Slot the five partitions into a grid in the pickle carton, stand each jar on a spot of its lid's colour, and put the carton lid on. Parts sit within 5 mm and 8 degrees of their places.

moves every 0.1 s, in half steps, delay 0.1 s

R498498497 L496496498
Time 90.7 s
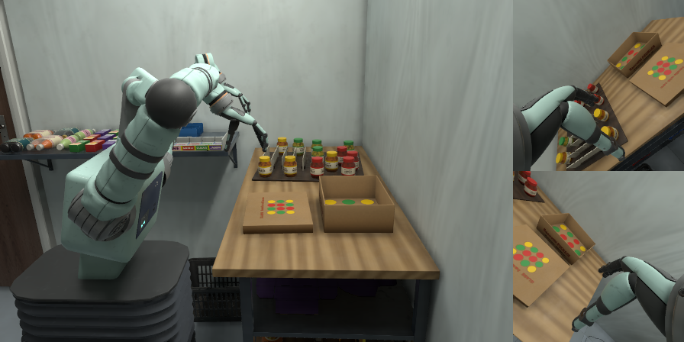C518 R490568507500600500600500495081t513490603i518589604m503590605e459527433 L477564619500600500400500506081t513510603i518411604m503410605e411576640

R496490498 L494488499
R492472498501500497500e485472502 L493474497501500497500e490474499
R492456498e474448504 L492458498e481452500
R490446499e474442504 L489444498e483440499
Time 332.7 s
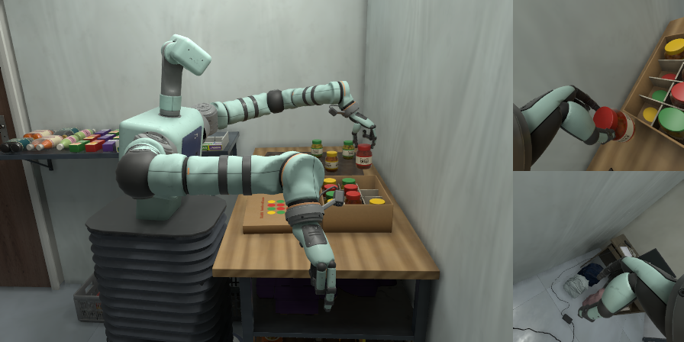C518 R522602394500600500516500401038t512505604i513573605m505537562e443557427 L588591583500600501410500543024t513486604i512436605m505463553e516559648

L489500398497530499500
L489500400500528500500
L488498399500528500500
L489498400499528498500
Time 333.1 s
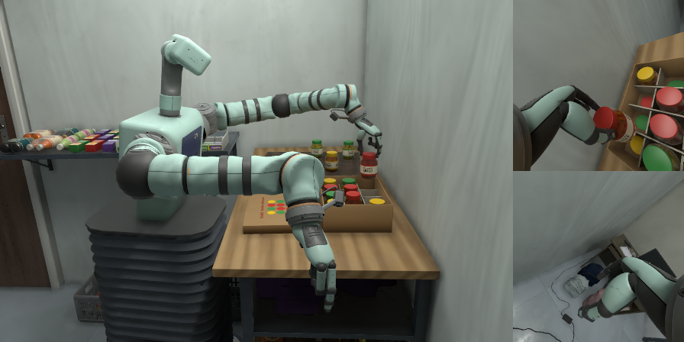C518 R522602394500600500516500401038t512505604i513573605m505537562e443557427 L587592560499600501422499562024t513486604i512436605m505463553e521561632

L488498406499526498500
L488498425499522498500
L491496449499516498500
L495496477
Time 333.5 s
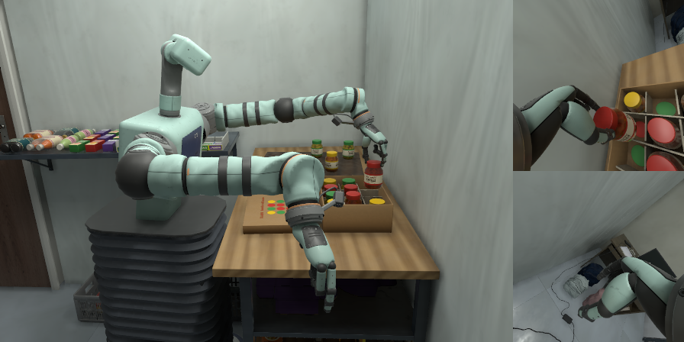C518 R522602394500600501516501401038t512505604i513573605m505537562e443557427 L585593540500600500435500576024t513486604i512436605m505463553e523562615

hold
hold
hold
hold
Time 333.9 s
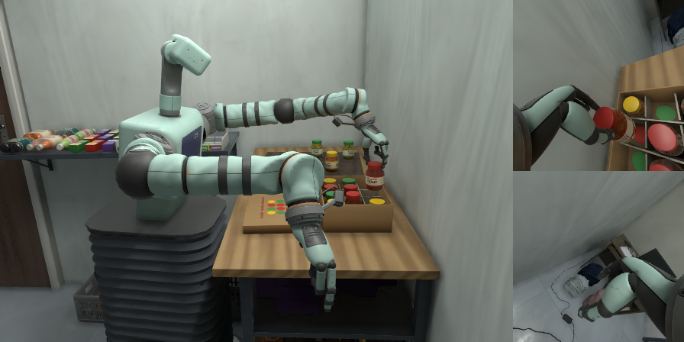C518 R522602394500600500516501401038t512505604i513573605m505537562e443557427 L585593538500600500436500577024t513486604i512436605m505463553e523562612

hold
hold
L496494505
hold
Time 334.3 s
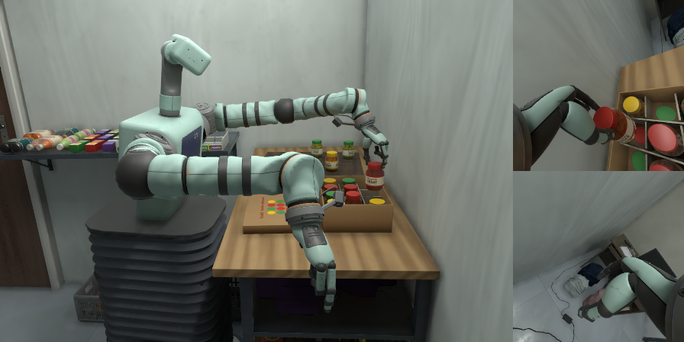C518 R522602394500600501516501401038t512505604i513573605m505537562e443557427 L585593538500600500436500577024t513486604i512436605m505463553e523562612

hold
Lt500480496
hold
L497506502
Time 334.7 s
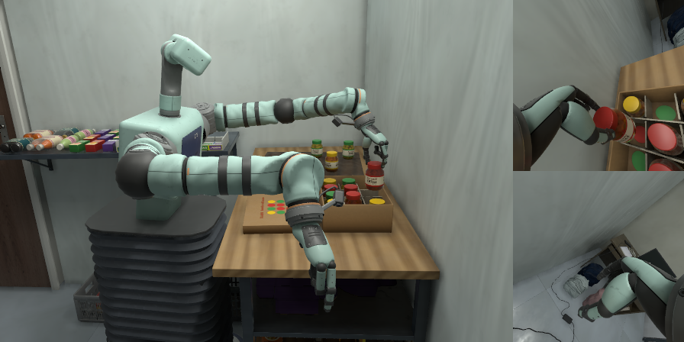C518 R522602394500600501516501401038t512505604i513573605m505537562e443557427 L585593539500600500436500577024t512486604i512436605m505463553e523562612

L498526501
L500542500
L498550501
L498554504
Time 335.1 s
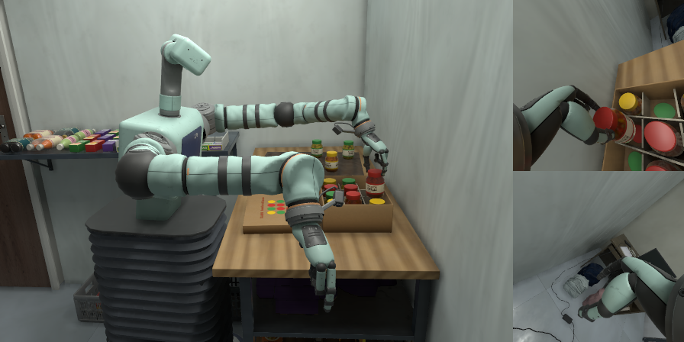C518 R522602394500600501516501401038t512505604i513573605m505537562e443557427 L585600538500600500436500577024t512486605i512436605m505463553e523566612

L498556504
L497550502e499526498
L497542502e500520496
L497526502e498516494
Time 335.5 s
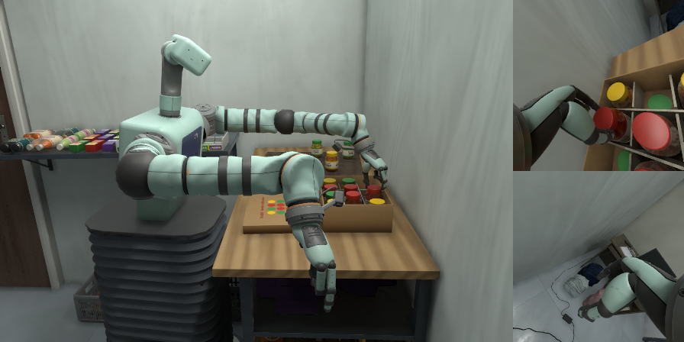C518 R522602394500600501516501401038t512505604i513573605m505537562e443557427 L585613538500600500436500577024t512486605i512436605m505463553e523572613

L497508502e498508494
Le498502494
hold
hold
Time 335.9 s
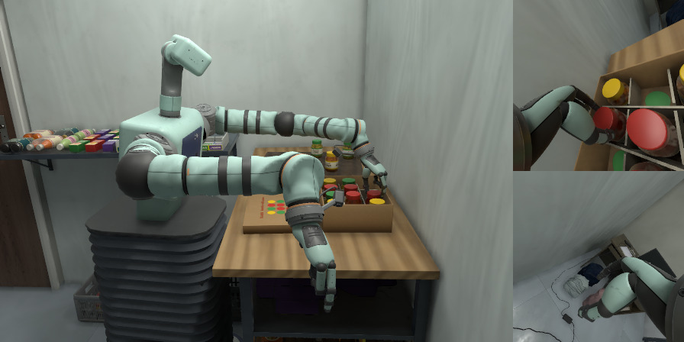C518 R522602394500600501516501401038t512505604i513573605m505537562e443557427 L585616538500600500436500577024t512486605i512436605m505463553e523574613

hold
L498500504t501484497i503515497
L496502505t500495499i501505499
L495500503t500501500i500499500
L497496502500502500500t500502500i499499500
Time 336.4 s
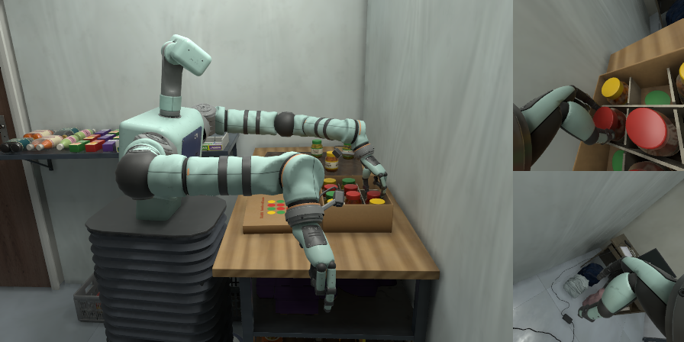C518 R522602394500600501516501401038t512505604i513573605m505537562e443557427 L585617538500600500436500577025t512486604i513435605m505463553e523575613

Lt500502500i499499500
L497492502t500502500i499498500
L496470505t500505500i500495500m500500501
L496446512500496500500t501507500i501492500m500501505
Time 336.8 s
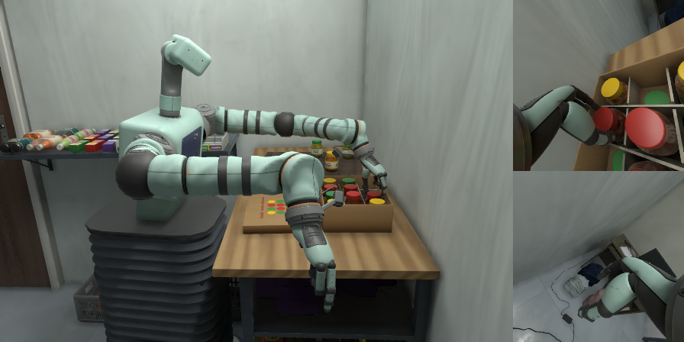C518 R522602394500600501516501401038t512505604i513573605m505537562e443557427 L585616538500600500437500577028t512489604i512433605m505463553e523575613

L493440538498488501500i501495500m500501506
L491450565498478501500m500501506
L492470584500470500500m500500505
L490488592500466500500
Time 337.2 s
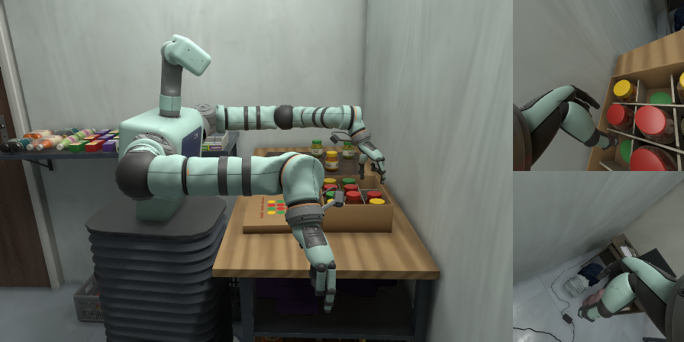C518 R522602394500600501516501401038t512505604i513573605m505537562e443557427 L584605546500600500430500571037t512495604i512427605m505464559e523569621

L488496593500464500500
L488498593500462500500
L489500590501464502500e479480563
L489498590501464502500
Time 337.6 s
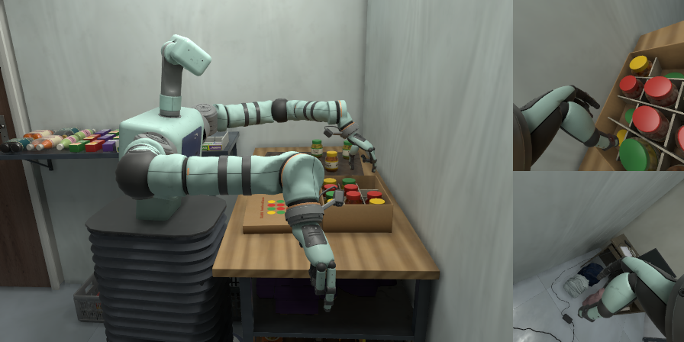C518 R522602394500600501516501401038t512505604i513573605m505537562e443557427 L582604566501600500413501549038t513496604i512427605m505464562e520566639

L490496592501462502500
L490498592501462502500
L488498593500464500500
L488498593500464500500
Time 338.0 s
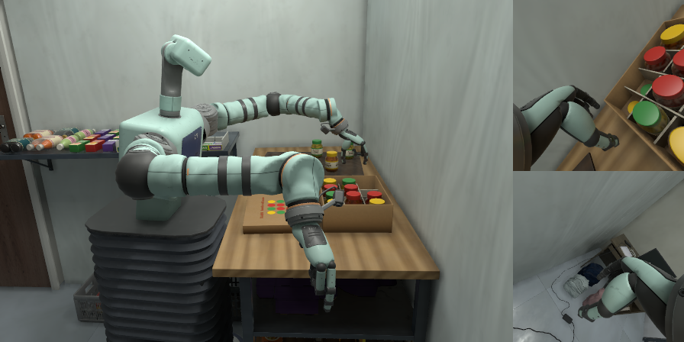C518 R522602394500600501516501401038t512505604i513573605m505537562e443557427 L580604586500600500403500522038t513496604i512427605m505464562e514561653

L490498592501464502500
L490498592501464502500
L489498590500462500500
L489498590500462500500
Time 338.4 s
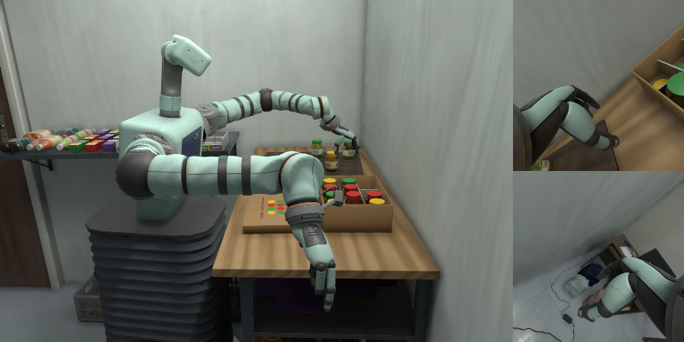C518 R522602394500600501516501401038t512505604i513573605m505537562e443557427 L578605606500600500400500495038t513496604i512427605m505464562e506559663

L489498590501464502500
L489496590501464502500
L490496589500464500500
L491498591500464500500
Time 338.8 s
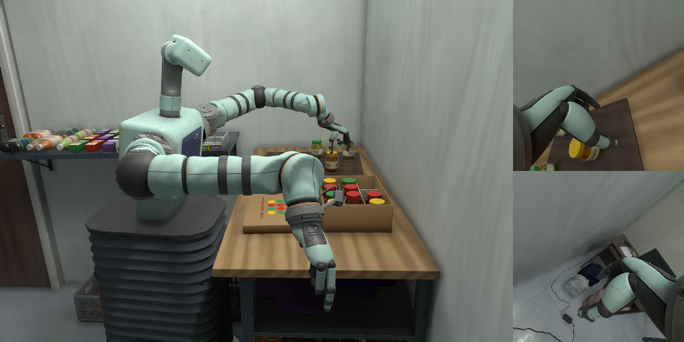C518 R522602394500600501516501401038t512505604i513573605m505537562e443557427 L575605626500600499406500466038t513496604i512427605m505464562e498556671

L490498592501462502500
L487498591501462502500
L489498590502464499500
L490496589502464499500
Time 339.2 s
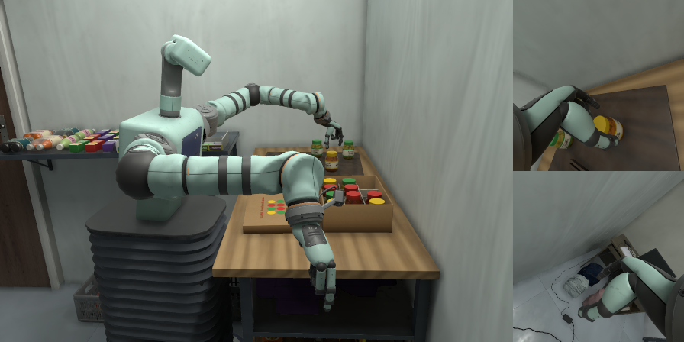C518 R522602394500600500516501401038t512505604i513573605m505537562e443557427 L573605646500600499419499441038t513496604i512427605m505464562e492555676

L489498590500464500500
L489498590500462500500
L489498590503462501500
L488498589501464502500e496492500
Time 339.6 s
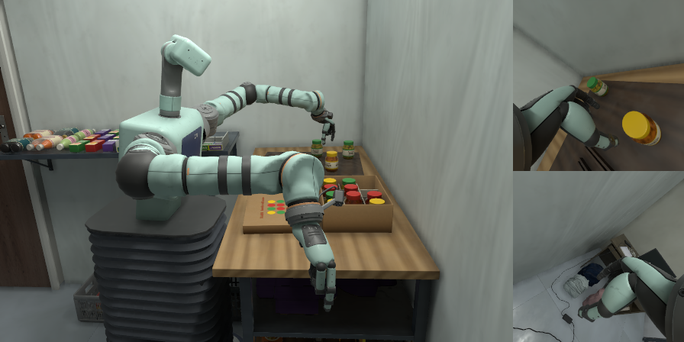C518 R522602395500600500516501401038t512505604i513573605m505537562e443557427 L571605666500600499439499421038t513496604i512427605m505464562e488554679

L488498589500464500500e500496500
L489496590502464499500
L489498590502464499500
L490498589502462499500
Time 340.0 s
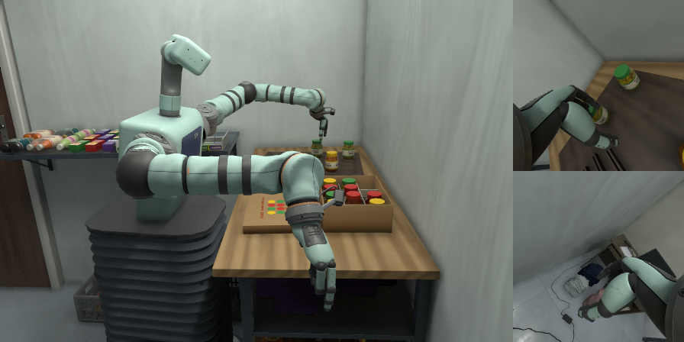C518 R522602395500600500516500401038t512505604i513573605m505537562e443557427 L569605686500600499464499407038t513496604i512427605m505464562e486553679

L489504587500464500500
L489510580500466500500
L492522558503480501500
L496532531503494501500
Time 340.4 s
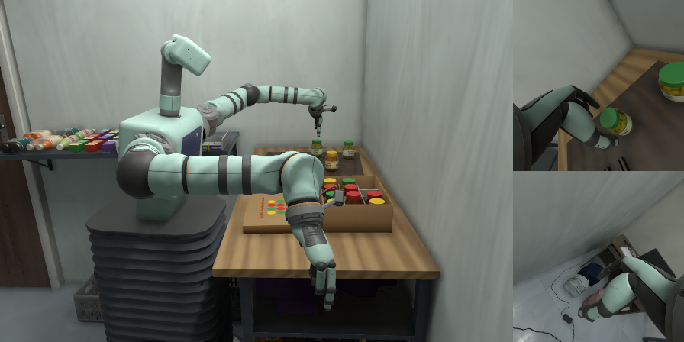C518 R522602395500600500516500401038t512505604i513573605m505537562e443557427 L567606706500600498491498400038t513496604i512427605m505464562e489556678

L498522511
hold
hold
L497496499
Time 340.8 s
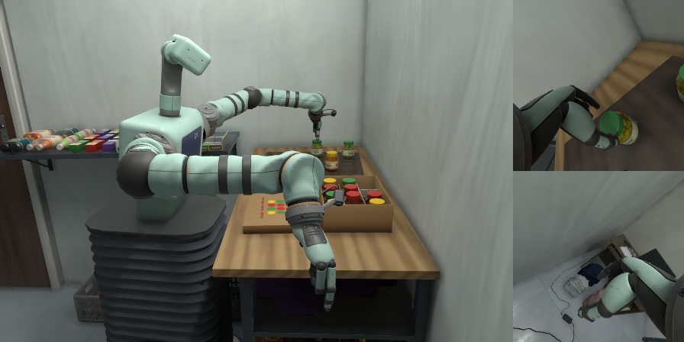C518 R522602395500600500516500401038t512505604i513573605m505537562e443557427 L567611710500600499494499400038t513496604i512427605m505464562e490558678

hold
hold
L499498498
L500498496
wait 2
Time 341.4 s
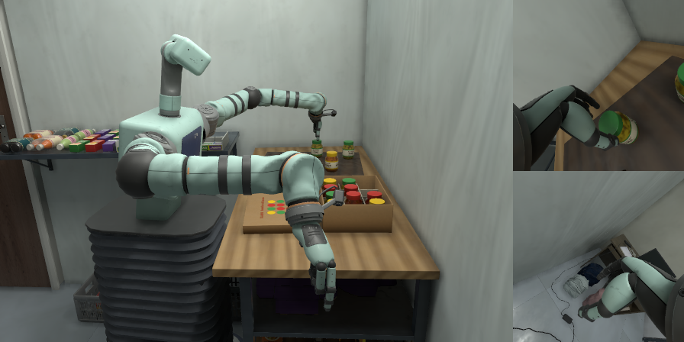C518 R522602395500600500516500401038t512505604i513573605m505537562e443557427 L567611710500600500494500400038t513496604i512427605m505464562e490558678

hold
L494506499500498500500t500495500i500505500
L493516500
L494516499t500495500i500505500
L496512500501500497500t500496500i500505500
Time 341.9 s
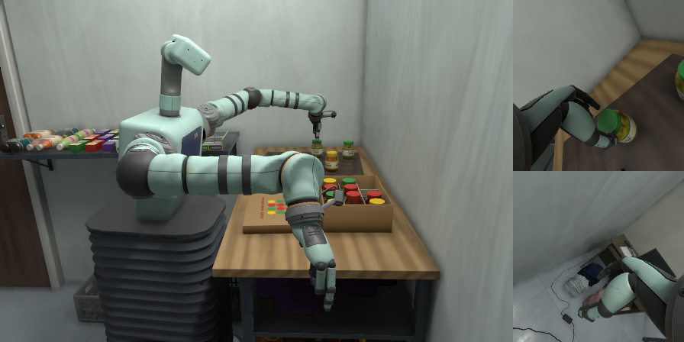C518 R522602395500600500516500401038t512505604i513573605m505537562e443557427 L566614710499600500495500400033t513493604i512430605m505464562e490559678

L496506500t500496500i500505500
L497500499500500500500t500496500i500505500
Lt500496500i500502500
Lt500499500
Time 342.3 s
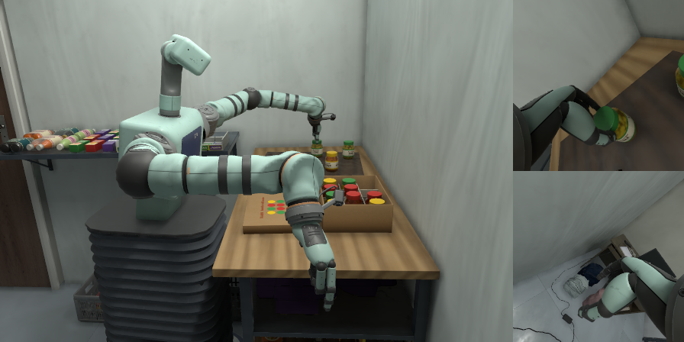C518 R522602395500600500516500401038t512505604i513573605m505537562e443557427 L566616710500600500495500400027t513489604i512434605m505464562e490559678

Lt500493499i501509499m500500499
Lt501486498i502516497m500500497
Lt502481497i503520496
Lm500500497
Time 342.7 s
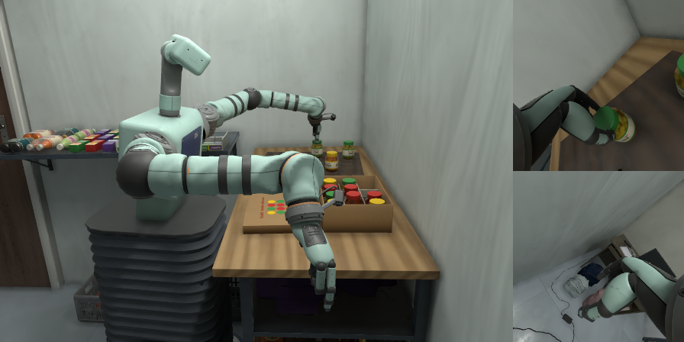C518 R522602395500600500516500401038t512505604i513573605m505537562e443557427 L566616709500600500494500400025t512487604i512436605m505464560e490559678

Lt502480496i502520495m500500497
L497492499
L497470499m500500497
L497442499
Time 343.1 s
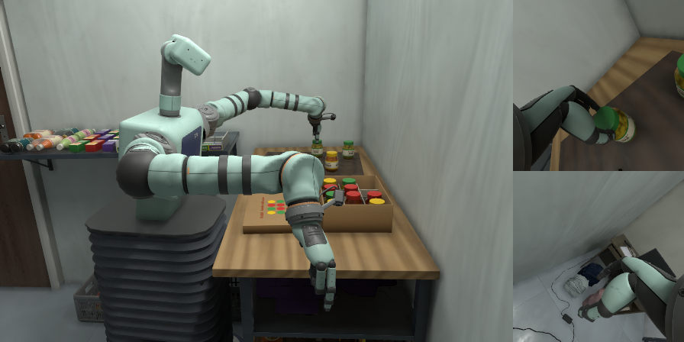C518 R522602395500600500516500401038t512505604i513573605m505537562e443557427 L566615709500600500494500400024t513487605i512437605m505463557e490559678

L497418499
L495406496m500500498
L494406480500504500500
L498416459500510500500
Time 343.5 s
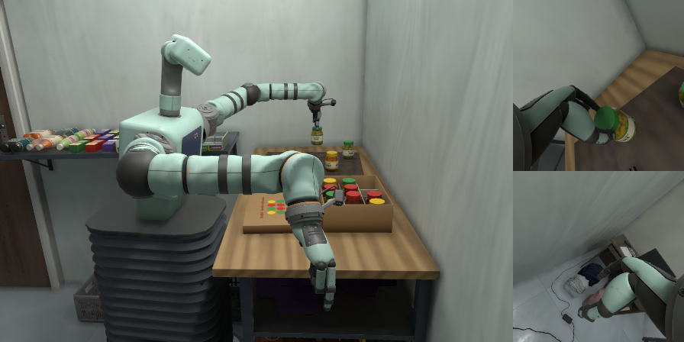C518 R522602395500600500516500401038t512505604i513573605m505537562e443557427 L566597709500600500494500400024t513487605i512437605m505463554e489555678

L500450429500520500500m500499499
L499480406500530500500
L498494397500534500500e488486503
L497498395500536500500
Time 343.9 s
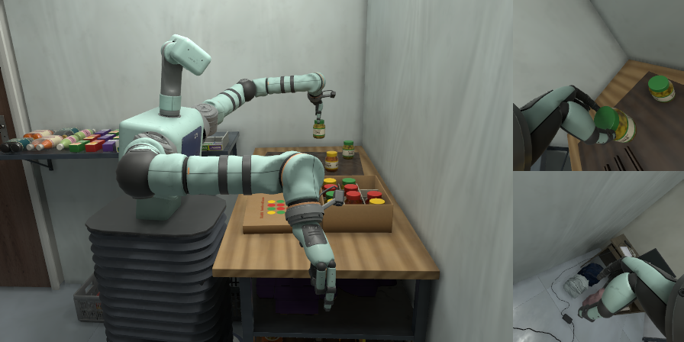C518 R522602395500600500516500401038t512505604i513573605m505537562e443557427 L566589692501600500476500403025t513487605i512437605m505463553e486550679

L498500392498536501500
L499500394498534501500
L499500394498536501500
L499500394498536501500
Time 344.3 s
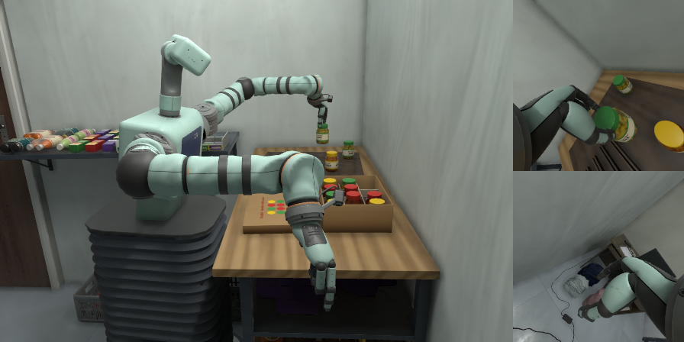C518 R522602395500600500516500401038t512505604i513573605m505537562e443557427 L566589669500600501451501413025t513487605i512437605m505463553e485549679

L499500394498536501500
L499500394497536499500
L499498394497534499500
L499498394500534500500
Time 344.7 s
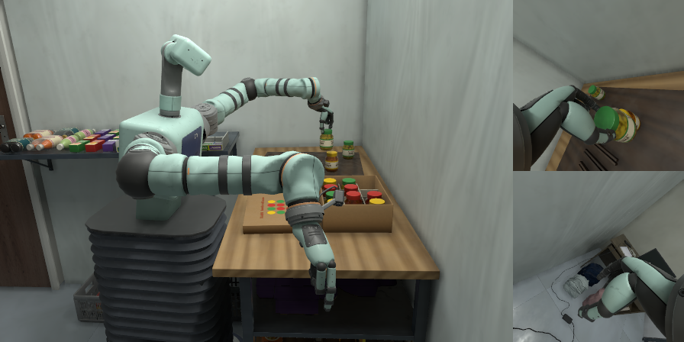C518 R522602395500600500516500401038t512505604i513573605m505537562e443557427 L567590645500600500429500429025t513487605i512437605m505463553e489549676

L498498397500536500500
L498498397498536501500
L497498395498536501500
L498498397499534498500e541502457
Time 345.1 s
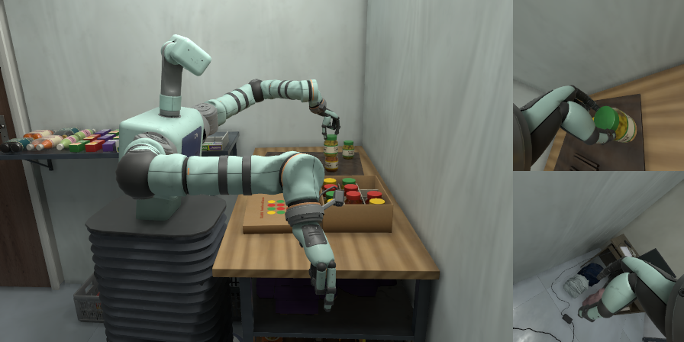C518 R522602394500600500516500401038t512505604i513573605m505537562e443557427 L567590622500600501413500451025t513487605i512437605m505463553e498550670

L499498398499534498500t500480496
L498498397498536501500
L498498397498536501500
L499498398499534498500
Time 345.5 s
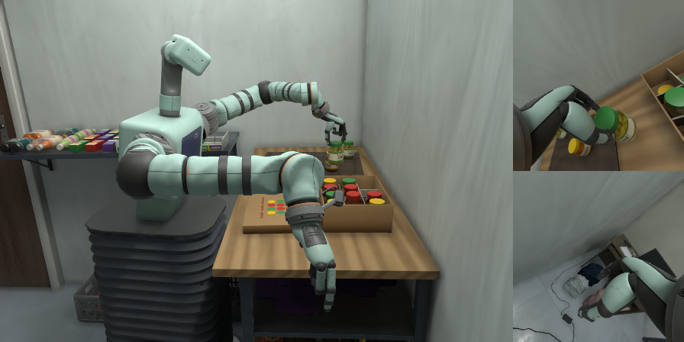C518 R522602394500600500516500401038t512505604i513573605m505537562e443557427 L567591598500600501403500476025t512487605i512437605m505463553e507551660

L499498398499534498500
L498498397498536501500
L497498398498536501500
L498498400499534498500
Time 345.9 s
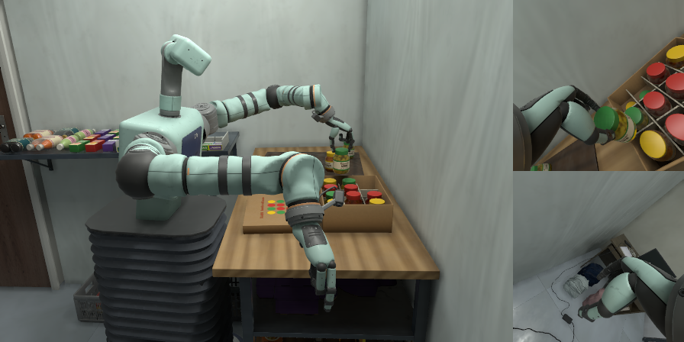C518 R522602394500600500516500401038t512505604i513573605m505537562e443557427 L568592575499600501400499503025t512487605i512437605m505463553e515554647

L499496398499534498500
L499496398497536499500
L498498400497536499500
L498498400499534498500
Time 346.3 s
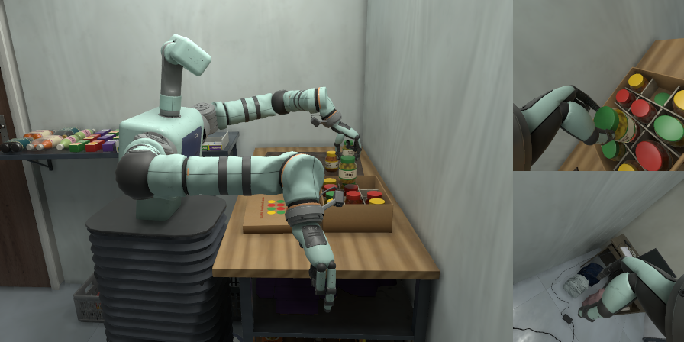C518 R522602394500600500516501401038t512505604i513573605m505537562e443557427 L568592551500600501405499530025t512487605i512437605m505463553e521557631

L500498400499534498500
L499498406497532499500
L498498426497526499500
L499496451499520498500
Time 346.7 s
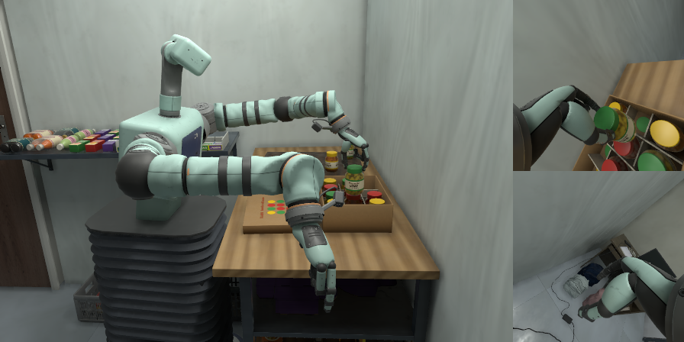C518 R522602394500600501516501401038t512505604i513573605m505537562e443557427 L568592529500600501415499552025t512487605i512437605m505463553e523561613

L499496477
hold
hold
hold
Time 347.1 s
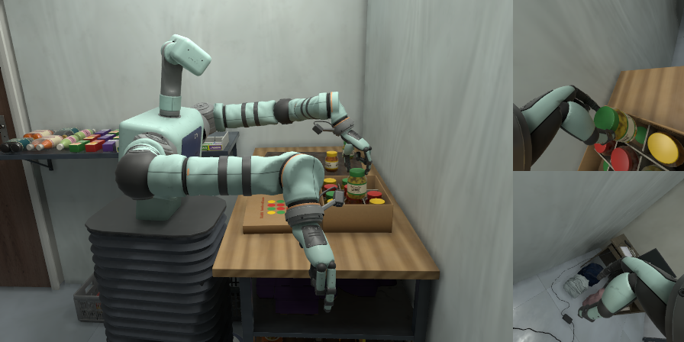C518 R522602394500600501516501401038t512505604i513573605m505537562e443557427 L568593524500600500418500558025t512487605i512437605m505463553e523562607

hold
hold
L498494504
L497494507
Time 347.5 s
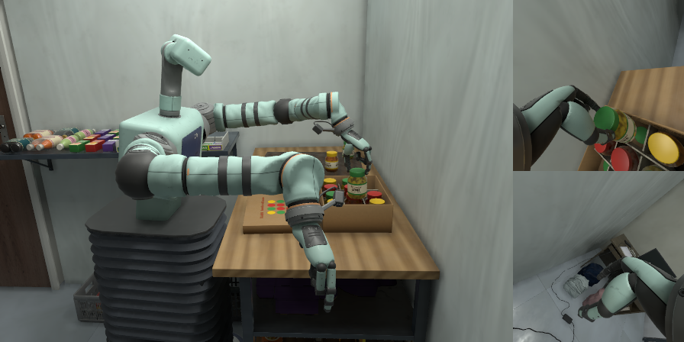C518 R522602394500600501516501401038t512505604i513573605m505537562e443557427 L568593524500600500418500558025t512487605i512437605m505463553e523562607

hold
hold
hold
L499516503
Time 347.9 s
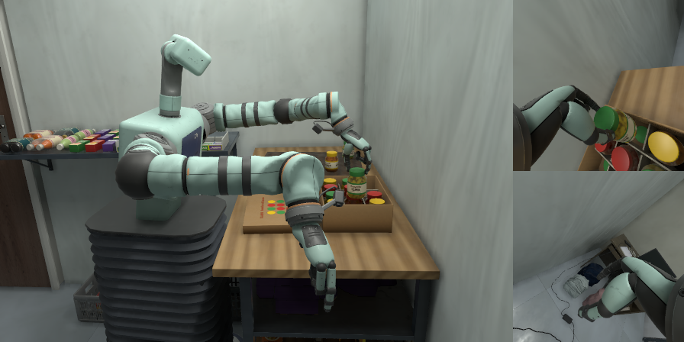C518 R522602394500600501516501401038t512505604i513573605m505537562e443557427 L568592525500600500418500558025t512487605i512437605m505463553e523562607

L499536503
L498548501
L498554501
L497556502
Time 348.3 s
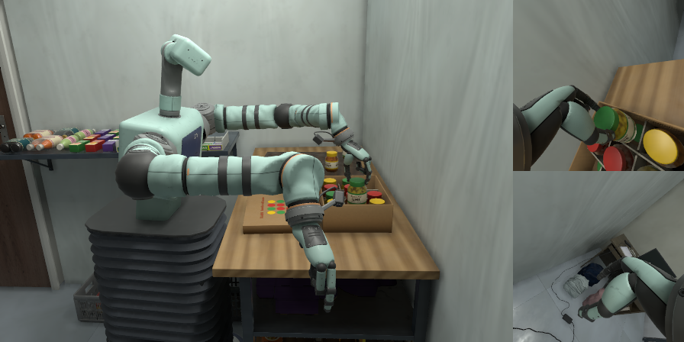C518 R522602394500600501516501401038t512505604i513573605m505537562e443557427 L569602524500600500418500558025t512487605i512437605m505463553e523566608

L498554504
L498546504
L497536502
L497518502
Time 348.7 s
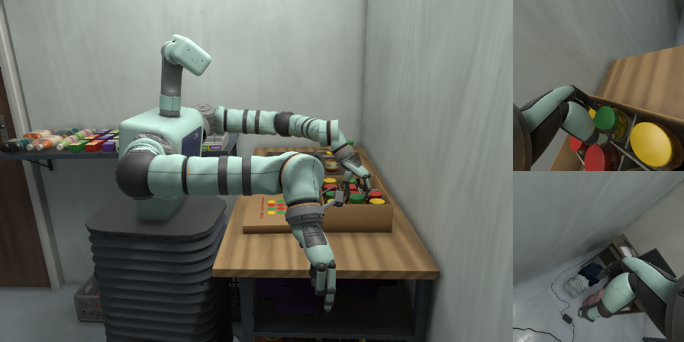C518 R522602394500600501516501401038t512505604i513573605m505537562e443557427 L569614525500600500418500558025t512487605i512437605m505463553e523573608

hold
hold
hold
L498498504t501490499i502510499
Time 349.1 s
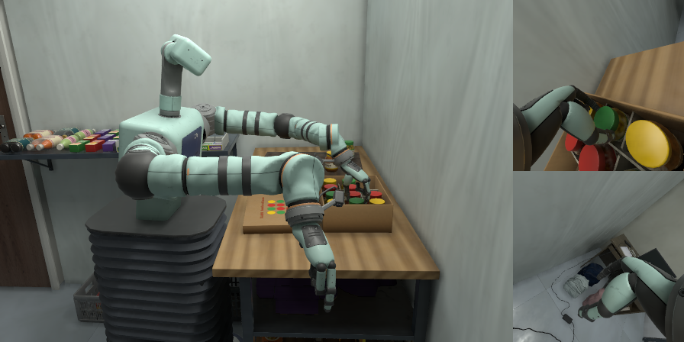C518 R522602394500600501516501401038t512505604i513573605m505537562e443557427 L569616524500600500418500558025t512487605i512437605m505463553e523575608

L498502504t499500500i500501500
Lt500501500i500499500
L497496502500502500500t500501500i499499500
Lt501502500i500498500
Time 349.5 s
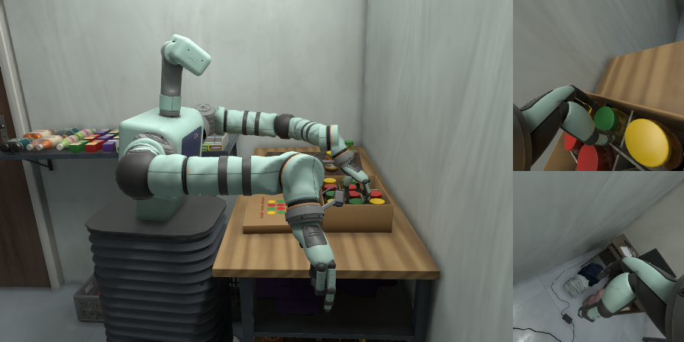C518 R522602394500600501516501401038t512505604i513573605m505537562e443557427 L569617525500600500418500558028t511489605i512435605m505463553e523576608

L498492504t501503500i500498500
L499468506t501508500i501492500m500501503
L499446513t501506500m500500505
L499442543500502500500t500504500m500500505
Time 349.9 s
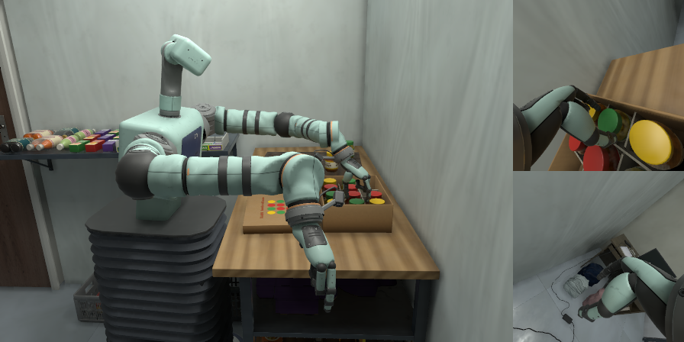C518 R522602394500600501516501401038t512505604i513573605m505537562e443557427 L569612525500600500419500558035t512493605i512430605m505463555e523574609

L501450575500506500500t500501500m500500505
L503472598500510500500m500500504
L503490609498512501500m500500504
L504498611498512501500m500500502e485502595
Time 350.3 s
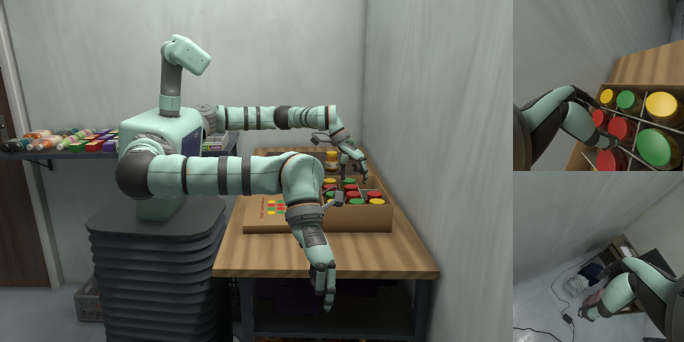C518 R522602394500600501516501401038t512505604i513573605m505537562e443557427 L569604542501600500422501563039t512496605i513426605m505463561e523570622

L503498609501512502500e479500589
L503498609503512501500
L503498609500512500500
L503500612501512502500
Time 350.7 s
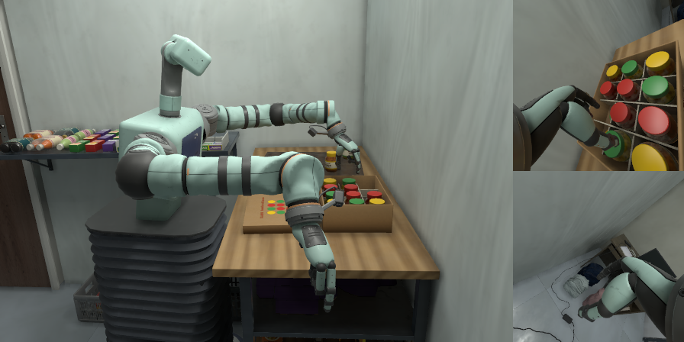C518 R522602394500600501516501401038t512505604i513573605m505537562e443557427 L570604565501600500428501570039t512496605i513426605m505463562e518571644

L503500612501512502500
L503498609501512502500
L505498608500512500500
L505498608500510500500
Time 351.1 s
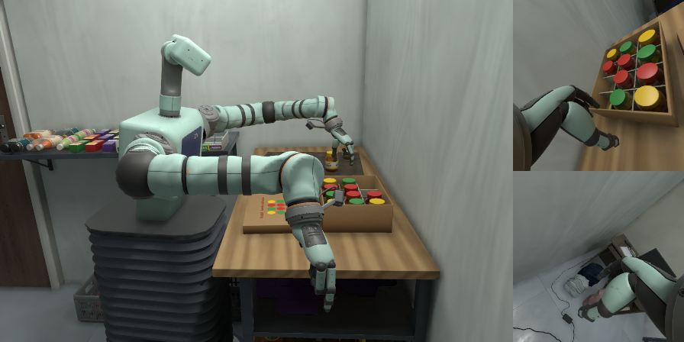C518 R522602394500600501516501401038t512505604i513573605m505537562e443557427 L571604590501600500435501576039t512496605i513426605m505463562e509571660

L504498607501510502500
L504498607501512502500
L502498608500512500500
L502498608500512500500
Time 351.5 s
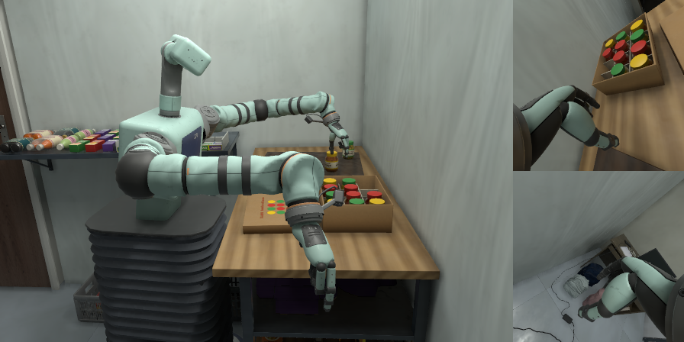C518 R522602394500600501516501401038t512505604i513573605m505537562e443557427 L572604613500600499442501581039t512496605i513426605m505463562e500571671

L504498607500512500500
L504498607502512499500
L504500607503512501500
L503504605501512502500
